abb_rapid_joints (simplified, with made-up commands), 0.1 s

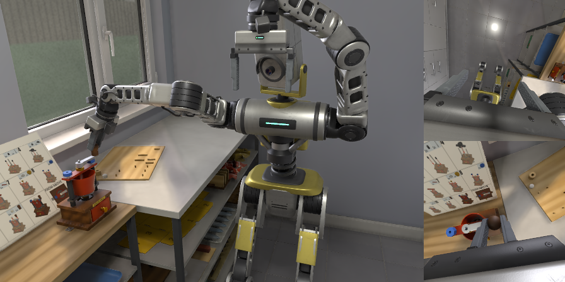R joints 113 -5 88 109 77 59 -16, 283 -600 233, 4 -47 -88, -100 0 -5, 26. L joints 147 -3 -116 42 -32 115 -134, 404 13 485, 0 0 -100, 0 -100 0, 110. Torso joints 358. Base. Camera 1157 189 624, -88 -35 -33, -36 93 -3
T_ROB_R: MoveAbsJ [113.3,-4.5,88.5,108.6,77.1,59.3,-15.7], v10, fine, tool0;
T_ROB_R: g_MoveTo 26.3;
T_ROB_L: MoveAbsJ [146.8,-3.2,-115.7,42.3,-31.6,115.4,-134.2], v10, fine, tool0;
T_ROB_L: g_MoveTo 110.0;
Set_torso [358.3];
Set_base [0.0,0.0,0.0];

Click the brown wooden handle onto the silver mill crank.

T_ROB_R: g_MoveTo 38.3;
T_ROB_L: MoveAbsJ [146.8,-3.2,-115.7,42.3,-31.6,115.3,-134.2], v10, fine, tool0;
Set_base [-0.1,0.0,0.0];
